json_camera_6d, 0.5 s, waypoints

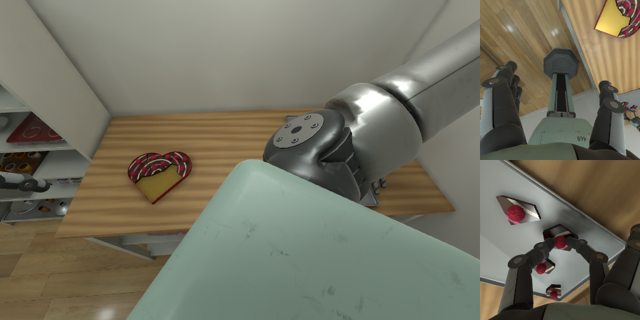R 462 49 740, 0 60 80, 60 65 -48, 16, tips 0 -17 145, 23 103 129, 0 16 147, -23 103 129. L -334 89 229, 0 58 81, 50 -71 50, 126, tips 0 76 145, 23 -74 147, 0 -74 147, -23 -74 147. Base. Head -60 54. Camera 1463, 0 -58 -81
{"right": {"position": [0.462, 0.049, 0.740], "rotation": [0.803, -0.476, 0.358, 0.596, 0.647, -0.476], "gripper": 0.016, "thumb": [0.000, -0.017, 0.145], "index": [0.023, 0.103, 0.129], "middle": [0.000, 0.016, 0.147], "ring": [-0.023, 0.103, 0.129]}, "left": {"position": [-0.334, 0.089, 0.229], "rotation": [-0.868, -0.403, 0.291, 0.497, -0.706, 0.505], "gripper": 0.126, "thumb": [0.000, 0.076, 0.145], "index": [0.023, -0.074, 0.147], "middle": [0.000, -0.074, 0.147], "ring": [-0.023, -0.074, 0.147]}, "base": [0.000, 0.000, 0.000], "head": [-1.050, 0.949]}

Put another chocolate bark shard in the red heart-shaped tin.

{"right": {"position": [0.462, 0.047, 0.738], "rotation": [0.803, -0.476, 0.358, 0.596, 0.647, -0.476], "gripper": 0.000, "thumb": [0.000, -0.012, 0.143], "index": [0.023, 0.092, 0.138], "middle": [0.000, 0.008, 0.144], "ring": [-0.023, 0.093, 0.137]}, "left": {"position": [-0.334, 0.088, 0.229], "rotation": [-0.868, -0.402, 0.292, 0.497, -0.706, 0.504], "gripper": 0.126, "thumb": [0.000, 0.076, 0.145], "index": [0.023, -0.074, 0.147], "middle": [0.000, -0.074, 0.147], "ring": [-0.023, -0.074, 0.147]}, "base": [0.000, 0.000, 0.000], "head": [-1.047, 0.949]}
